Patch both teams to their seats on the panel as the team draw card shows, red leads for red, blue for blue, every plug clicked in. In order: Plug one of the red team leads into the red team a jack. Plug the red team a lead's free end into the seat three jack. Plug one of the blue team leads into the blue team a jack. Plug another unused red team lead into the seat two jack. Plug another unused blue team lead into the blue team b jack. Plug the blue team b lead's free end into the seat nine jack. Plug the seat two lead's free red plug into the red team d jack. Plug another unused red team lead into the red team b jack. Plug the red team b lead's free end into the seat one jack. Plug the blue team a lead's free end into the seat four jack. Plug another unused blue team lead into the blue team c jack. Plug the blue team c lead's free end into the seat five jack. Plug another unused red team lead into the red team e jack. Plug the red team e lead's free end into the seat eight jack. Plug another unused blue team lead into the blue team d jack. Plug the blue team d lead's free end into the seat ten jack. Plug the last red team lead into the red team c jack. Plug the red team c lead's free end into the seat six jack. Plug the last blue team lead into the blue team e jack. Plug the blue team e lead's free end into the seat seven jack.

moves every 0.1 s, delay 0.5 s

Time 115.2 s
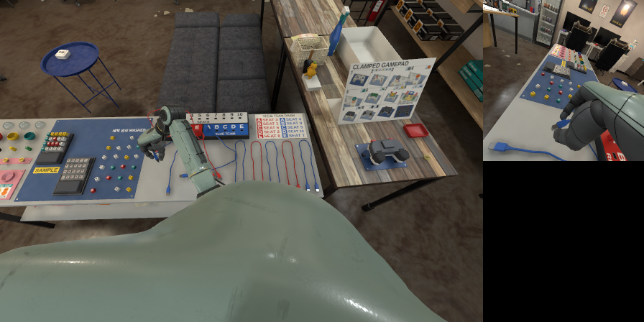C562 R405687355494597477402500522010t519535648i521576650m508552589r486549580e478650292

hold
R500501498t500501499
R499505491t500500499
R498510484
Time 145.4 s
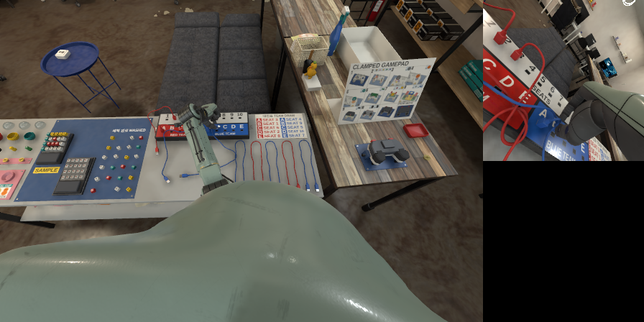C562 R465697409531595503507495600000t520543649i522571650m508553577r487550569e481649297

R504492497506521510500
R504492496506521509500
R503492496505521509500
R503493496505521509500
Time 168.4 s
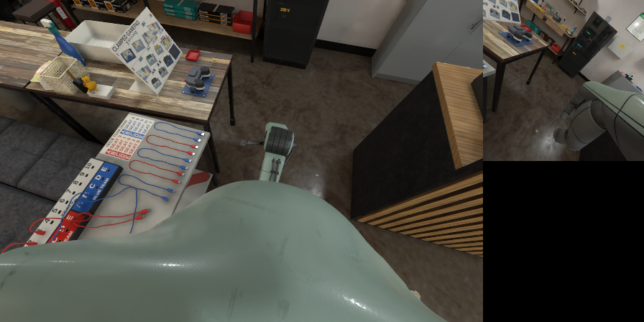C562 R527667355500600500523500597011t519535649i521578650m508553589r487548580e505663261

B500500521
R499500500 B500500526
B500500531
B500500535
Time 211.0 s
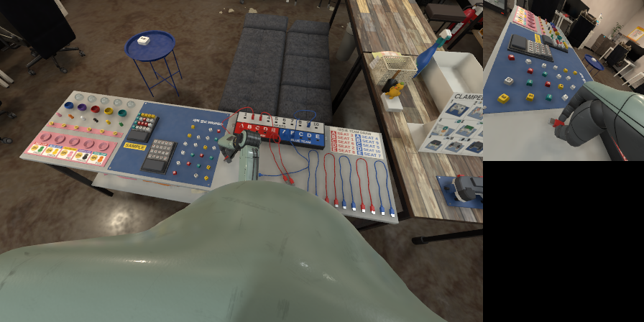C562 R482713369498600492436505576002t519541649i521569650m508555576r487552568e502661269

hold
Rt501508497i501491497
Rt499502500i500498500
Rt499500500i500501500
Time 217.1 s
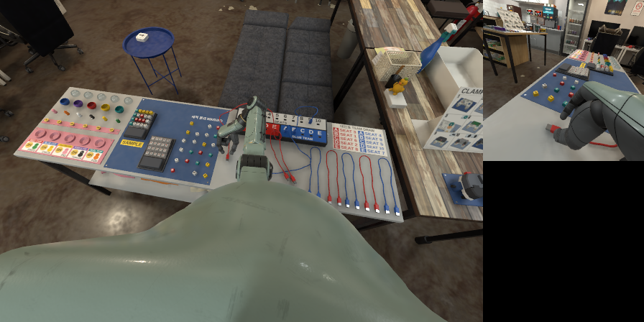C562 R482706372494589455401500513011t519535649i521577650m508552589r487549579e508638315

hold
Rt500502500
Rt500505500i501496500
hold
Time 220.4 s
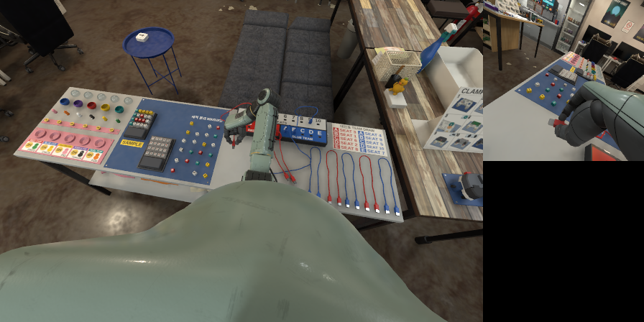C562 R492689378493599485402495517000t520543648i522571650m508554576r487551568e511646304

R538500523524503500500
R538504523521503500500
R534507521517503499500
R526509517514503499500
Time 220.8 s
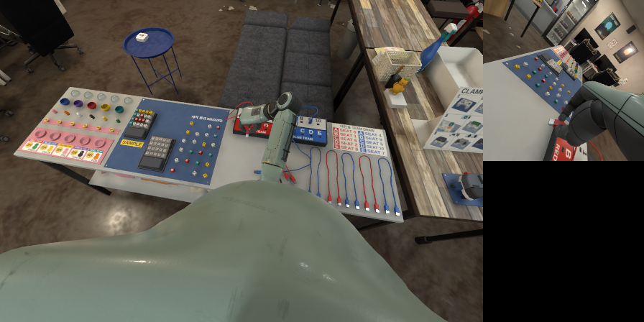C562 R509683389493597523403488520000t520543648i522570650m508554576r487551568e517650296

R516513510509502500500
R508514505504501500500
R503508502t503515495i502484494
Rt503514496i501486495
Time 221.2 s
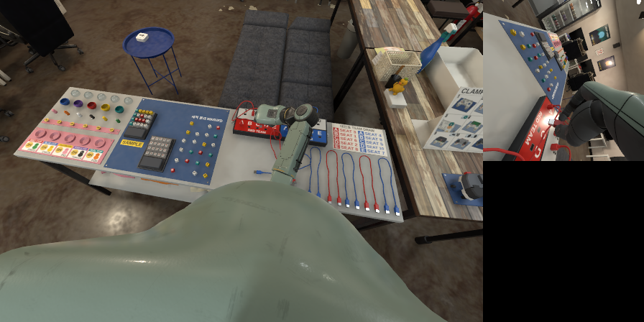C562 R526682400495584555404482520000t520543648i522570650m508554576r487551568e522651291

Rt503508498i501492497r499501499
Rt502507498i500493498
Ri501493498
hold
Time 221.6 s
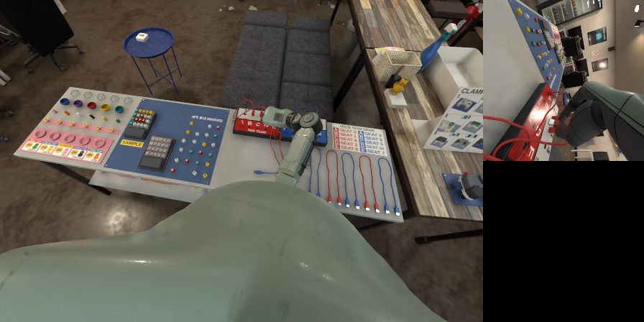C562 R532687405497577564404480520000t520543648i522570650m508554576r487551568e525651291

hold
hold
hold
R497502496506499493500
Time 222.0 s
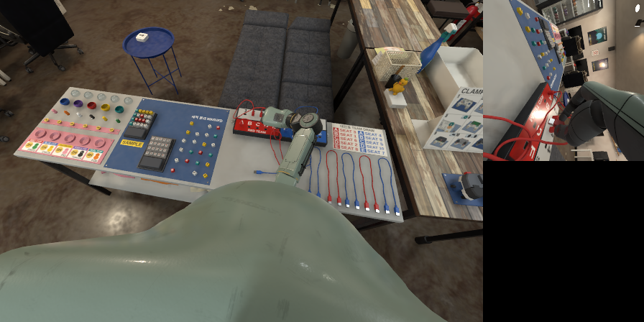C562 R532687405497577564404480520001t521542648i521571650m508554576r486552567e525651291

R495505492512498487500t501506498i501493498
R493509489513498486500
R494512490513499486500t501505499i501494498r500499501
R496517492512500487500t501506499i501493498
R496519495510500489500t501505499i501494498
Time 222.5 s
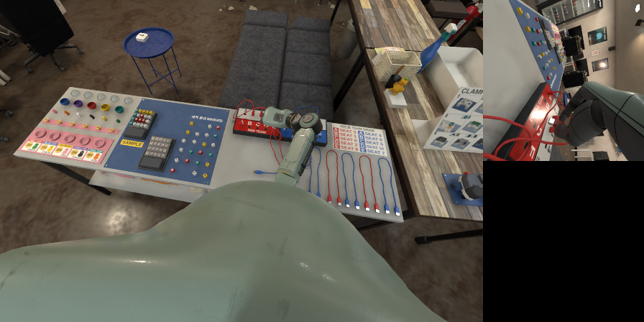C562 R532687405498576565404481519001t521542648i521571650m508554576r486552567e524651290

R497515498506500494500m500500501
R499511500t501506498
R501506503r501500501
R502502506500500500500
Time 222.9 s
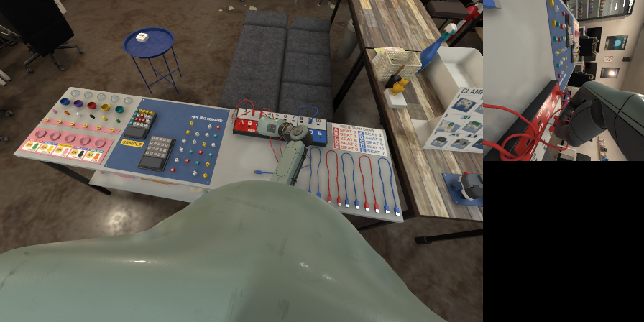C562 R530691401512561578401500515002t521542648i521571650m508554576r486552567e518657280

R502500508
R501499508
R501500508
R501500507499500501500
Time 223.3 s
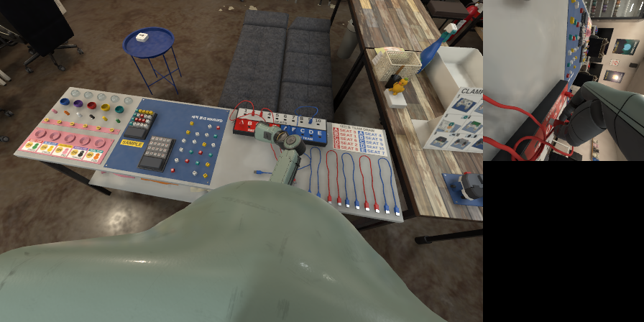C562 R530697401516554583401506516002t521542649i521571650m508554576r486551568e514659274

R502498504495500505500
R502497501490500510500
R503497501488501513500
R504499503488501513500
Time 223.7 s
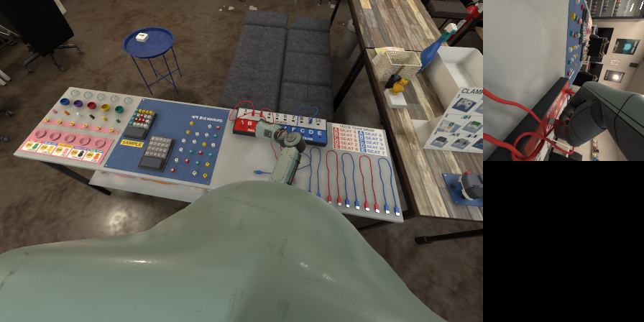C562 R530697404516554583401506515002t521542648i521571650m508554576r487551569e515658277

R505500504488500513500
R505500505488500512500m500500501
R505500504493500507500
R504500503t501505499
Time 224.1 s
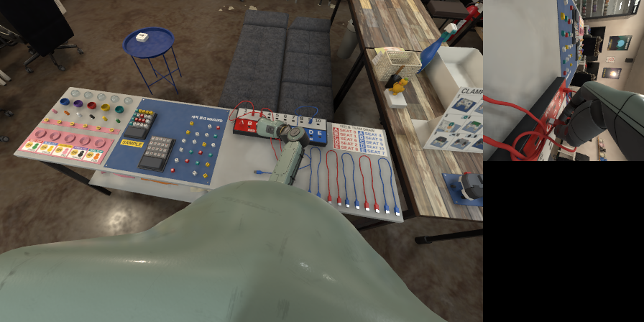C562 R531697405510563577401497516002t521542648i521571650m508554576r487551569e518656282

R503501502500500499500t499505499
R502501502502500497500
R499502500506498493500
R496503497509495488500
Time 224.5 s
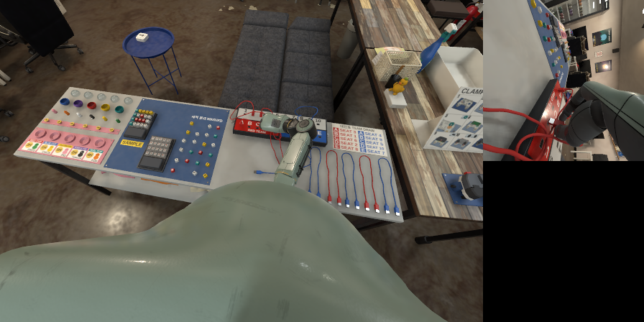C562 R532697407498576565403482518002t521542648i521571650m508554577r487551569e524651291

R496503494512494488500
R496504493513494490500t501507498i501493498
R497505494511496492500t501508498i501491498m500500499
R497506495507500495500t502510497i502490497r500500499
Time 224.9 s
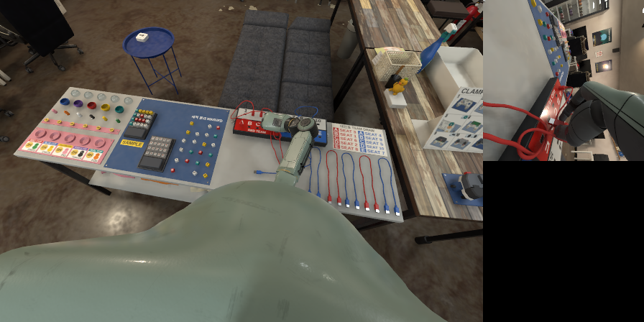C562 R533698408500574567402486516002t520542649i521571650m508554577r487551569e525650292

R495506495503507497500t502511497i502488497
R495504497499513498500t503512497i502487496
R495502499492515501500t503513496
R497500502486514503500i502487495m500500499
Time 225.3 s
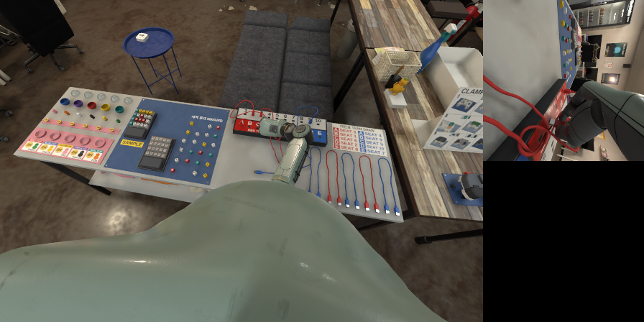C562 R532698406505562578400499507002t518542648i521571650m508554577r487551569e522654287

R501500503486506503500t504510497i502489496
R504500502490498503500t504506499i501493498
R505501500495495502500t504507498i501492497
R504500499498495501500t503509497i501489497
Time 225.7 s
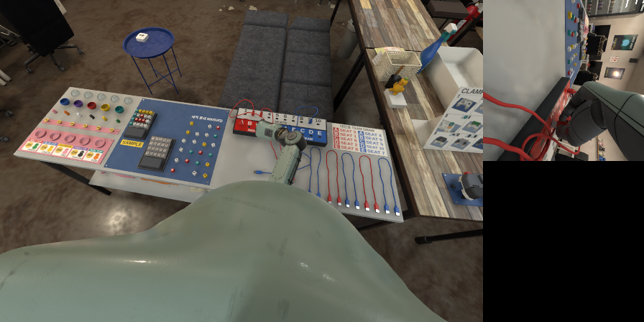C562 R531700404517560578402503520001t517543648i522571650m508554576r487551568e516657279

Rt503511496i502488496
R502501501500499500500t502513496i502487496
R501501501i502486495
hold
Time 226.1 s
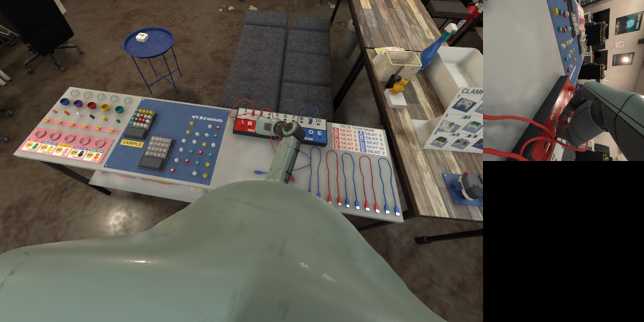C562 R531700404519574565403503525001t518542648i522571650m508554576r487551568e517656284

R500501500t503513496
hold
hold
hold
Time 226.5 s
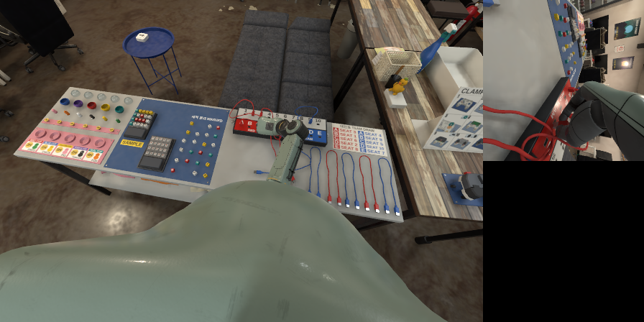C562 R532700404516574565402503521001t518543648i521571650m508554575r487551568e519655286

hold
R500499501496501500500
R499498503490501499500
R498497504486501499500t503511497i502489497
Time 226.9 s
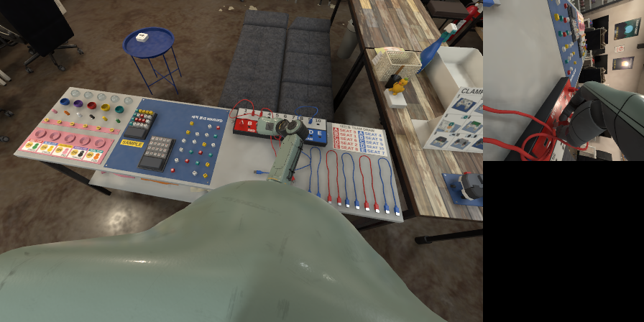C562 R532700404516574565402503521001t517542648i521570650m508554575r487551568e519655286

R498496504483501500500t502507498i501493498
R497497505483501500500t502506499i501494499m500500501
R498498505484501499500i501493498
R499499504485501500500
R499500503488501501500i501494498m500500501r500500501
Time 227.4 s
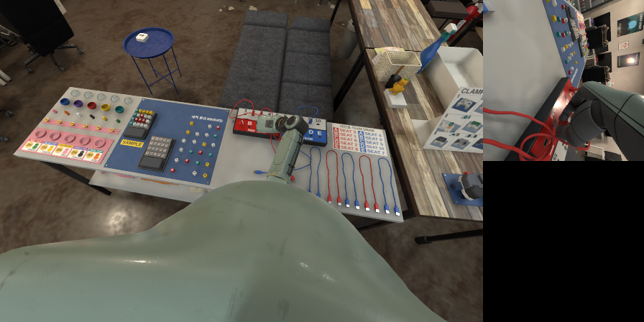C562 R532700405518580557403506522001t518542648i521570650m508554575r487551568e519653289

R499501502494501501500
R499502501m500500501
R498502501t503508498i501493498
R497503503t503509498i501492498
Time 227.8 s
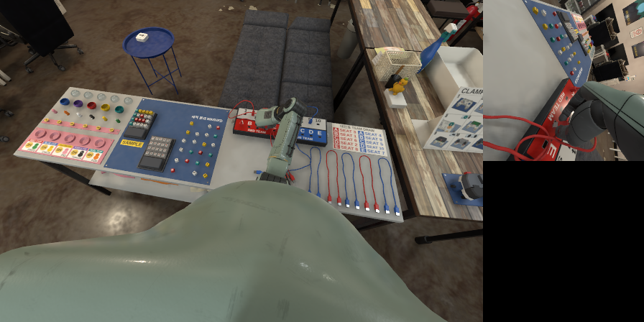C562 R531699405519592535403512521002t518542649i522571650m508554576r487551568e521646301

R497503504501500501500t503510497i501491497m500500499r500500499
R497503503502500502500t503512497i501489497
R499502500505500504500t503510497i501490497
R501501498507500505500t503509498i501492498
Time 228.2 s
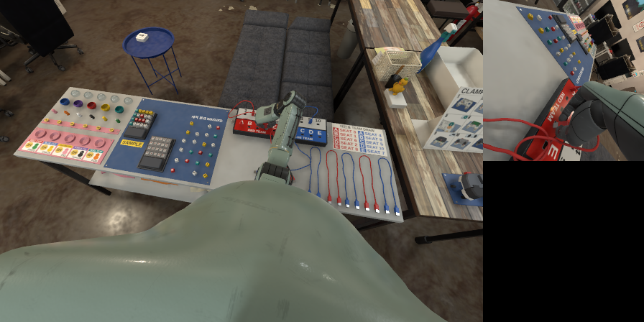C562 R531700406518594527403512521002t517541649i522571650m508554577r487551569e523641308

R501501499505500503500t503511497i501491497
Rt504512497i502490497
Rt504513496i502488496
Rt504515495i502487495
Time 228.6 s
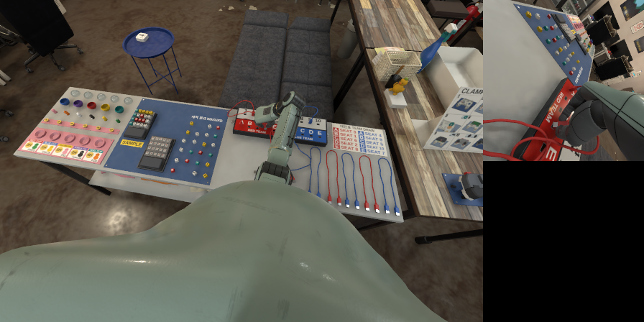C562 R530700407516594529403510522001t518542649i521570650m508554576r487551568e523641308

hold
Ri502488496
hold
hold
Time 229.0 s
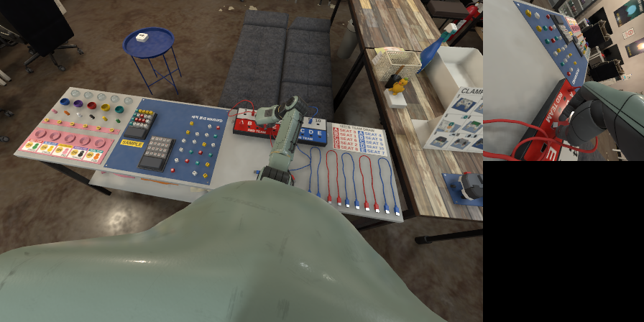C562 R530700407513593535403505522001t518542649i522570650m508554576r487551568e523643305

hold
hold
hold
hold
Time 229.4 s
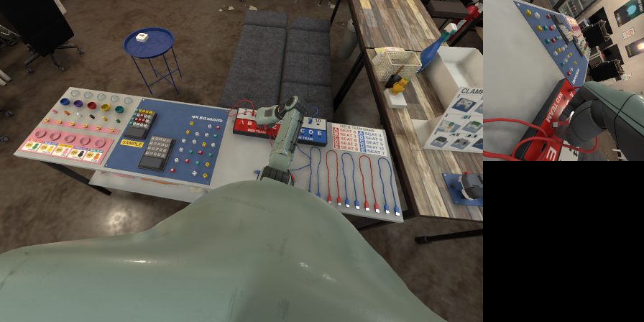C562 R530700407513593535403505522001t518542648i522570650m508554576r487551568e523643305

hold
hold
R500502500503503502500
R501502499506505504500
R501503497509504505500
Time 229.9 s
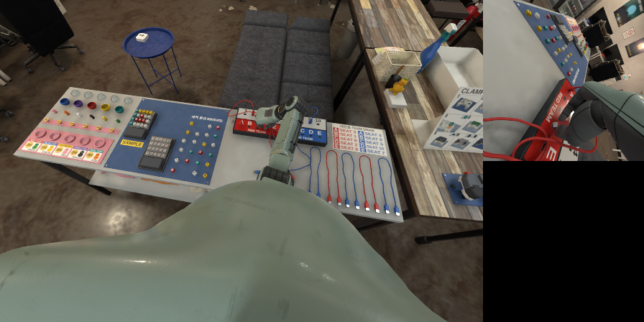C562 R530700407513593535403506522001t518542648i522570650m508554576r487551568e523643305

R501504495511504504500
R502505494512502503500
R503506494512499503500
R503506494511494503500
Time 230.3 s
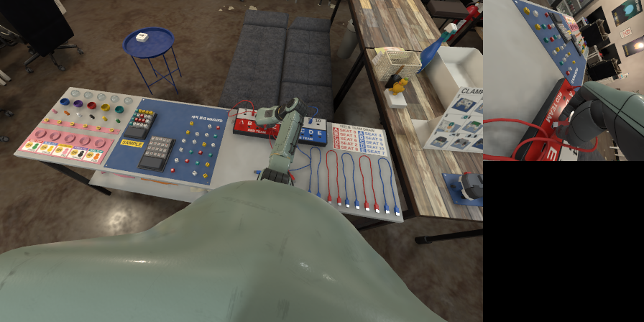C562 R530700407512592537403503525001t517542648i522570650m508554576r487551568e523644304

R503506495510492502500
R502506497507496500500t506513496i502486495
R501505498503501500500
R500504499501502500500
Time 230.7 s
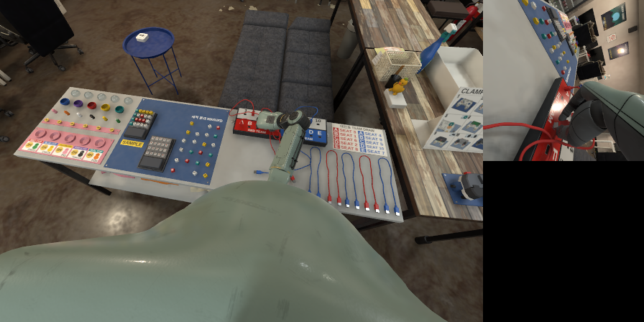C562 R530701406509585552404493528000t517543648i522570650m508554576r487551568e522650295

Rt503512497
hold
hold
hold
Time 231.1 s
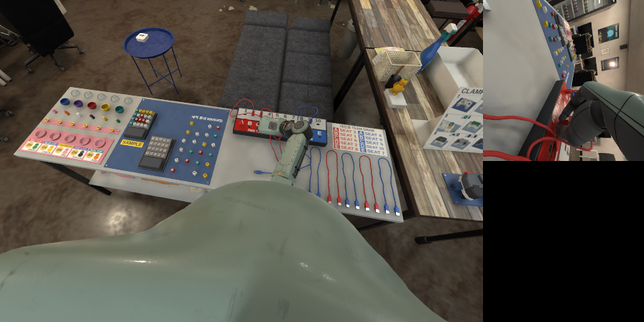C562 R531702404504578563403488520000t518544648i522571650m508554576r487551568e522652289

Rt504511497i502487496m500500501
R500502500t503504499i501494498m500499505r500498505
R500502500501500499500t502497500i499502499m499499511r500499506
R500502500503500498500t502494501i499504500m499499507r500496509
R500502500507500495500t502494501i499504500m500500504r500498508
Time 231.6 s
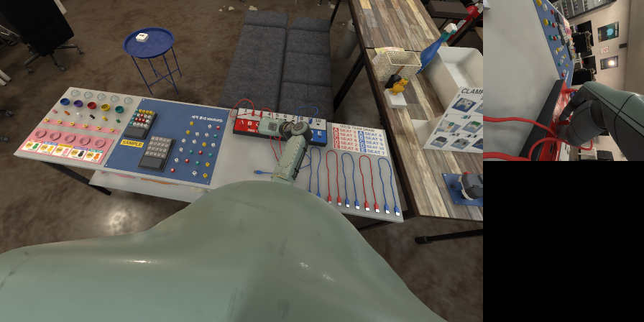C562 R531702404504578563403488521000t517543648i522571650m508554576r487551568e522653289

R500500500512499492500t503494501m500500503r500499506
R500495500514499491500t503494501i500501500
R501489501513500492500
R501485501510500494500m500500503
R500485501506500497500t500498500m500500502
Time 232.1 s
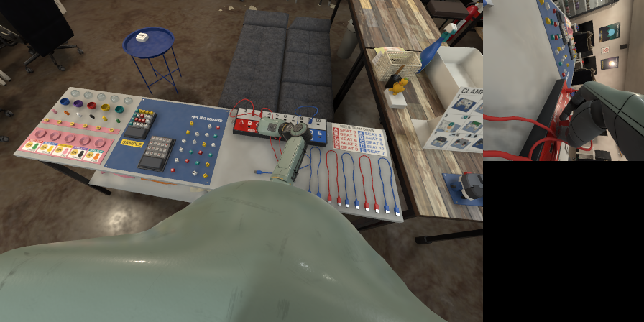C562 R531702404506575566403490521004t518541648i521574650m508552585r487548575e521653288

R500491500t499499500i500499500
R500498500t499500500
Rt499502500
Rt500508498i501494498m500500498r500500498
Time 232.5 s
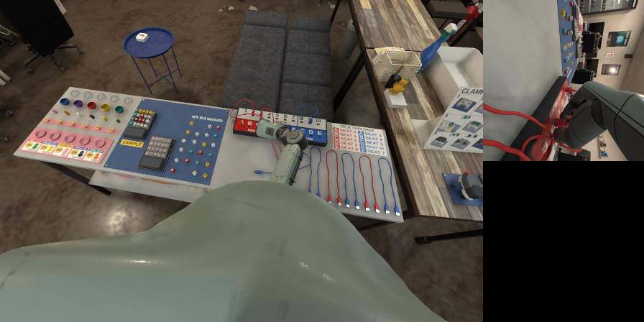C562 R531699405514560578402498519009t521536649i521576650m508552588r487548580e517657281

R500500500500500499500t499502500i499500500m500501500r499500500
Ri500501500m500500501r500500501
Ri499503501r500500501
hold
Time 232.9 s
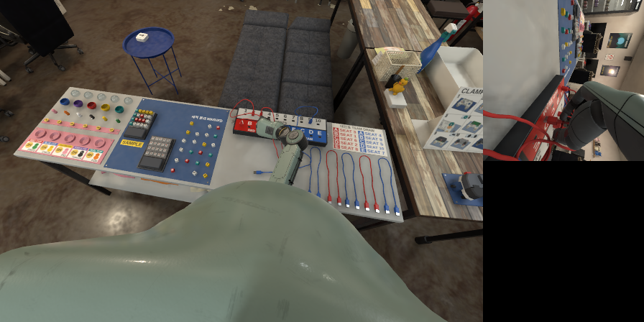C562 R531695405515557580402499519010t520535649i521575650m508552589r487548580e516658279

hold
Rt500504500i500498500
Rt500506500i501495500
Rt500506500i501495500
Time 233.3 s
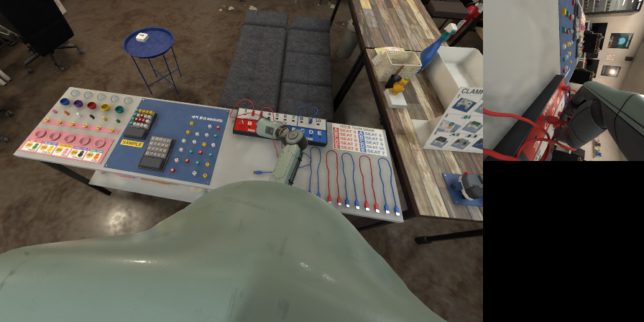C562 R531695405516557580402500519007t520538649i521575650m508553589r486548580e516658279

Rt500505500i501495500
Rt500508497i501492497m500500499r500500499
Rt502521492i503479492m500500496r500500497
Rt503528488i505472488r500500496
Ri505474489m500500496
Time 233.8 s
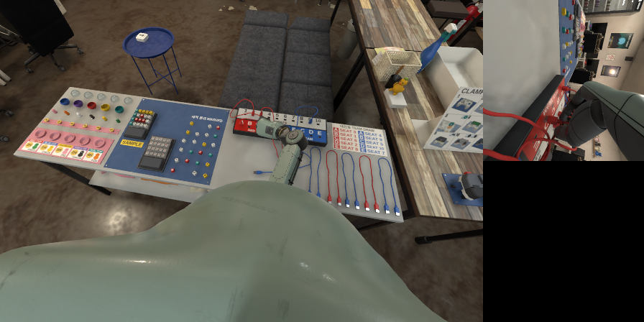C562 R531695405516557580402500519002t520541649i521573650m508552590r487548580e516658279

Rt504533485i506468484m500500496r500500496
R501503500t504530487i506471486m500500496
R501505500t503526489i505475488m500500496r500500497
R501507499t502521491i504478491m500500496r500501497
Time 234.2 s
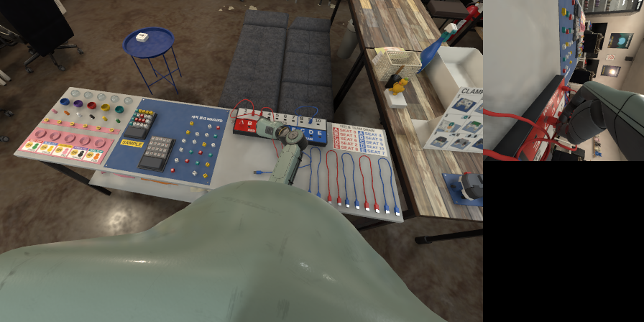C562 R531695405515557580402500519000t520547648i522568649m508552588r487548578e516658279

R501510499t502517493i503482493m500500496r500501497
R501512499t502514495i503485495m500500496r500501497
R502513499t502512496i502487495m500500497r500501497
R502514499t503511497i502488496m500501497
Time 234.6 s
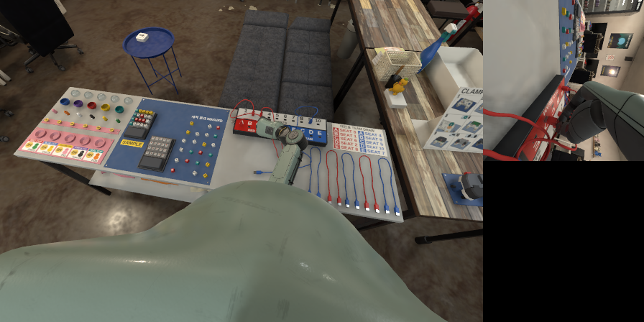C562 R531696405515557581402500519000t520548648i522567649m508553582r487548573e516658279

R501513499t503509497i502489496r500501498
Rt503510497i502488496r500502499
R501512500t503509497
Rt503510497i502487496
